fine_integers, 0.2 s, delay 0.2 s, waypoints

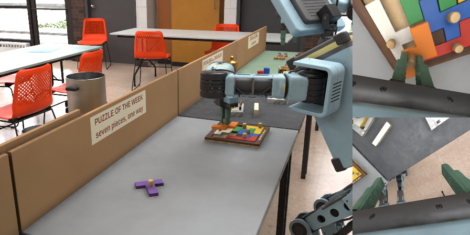R 489 -342 369, 0 0 -100, 0 -100 0, 110. L 474 197 81, -1 0 -100, -97 25 1, 16. Base. Camera -572 1619 661, 65 -69 -31, -73 -68 -1
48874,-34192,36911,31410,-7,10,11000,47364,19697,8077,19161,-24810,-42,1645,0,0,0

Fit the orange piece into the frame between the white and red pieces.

48872,-34215,36888,31415,-9,6,11000,47344,19736,5844,19311,-24751,-40,45,-5,-6,1
